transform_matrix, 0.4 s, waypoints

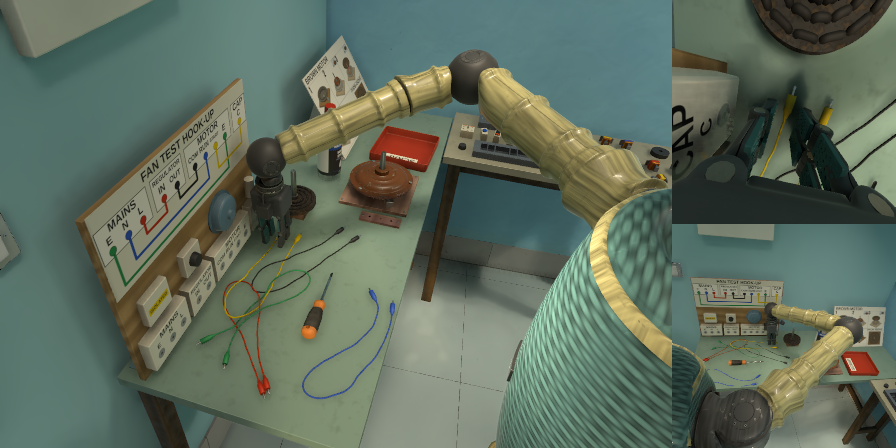R 794 -245 23, 1 -7 -100, -99 -15 1, 28. Camera 234 492 835, 36 -67 -65, -87 -49 2
matrix: 0.151 -0.989 0.005 0.794 -0.986 -0.151 -0.066 -0.245 0.066 0.005 -0.998 0.023; gripper: 0.028

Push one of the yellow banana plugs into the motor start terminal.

matrix: 0.151 -0.989 0.008 0.794 -0.986 -0.151 -0.066 -0.245 0.066 0.002 -0.998 0.013
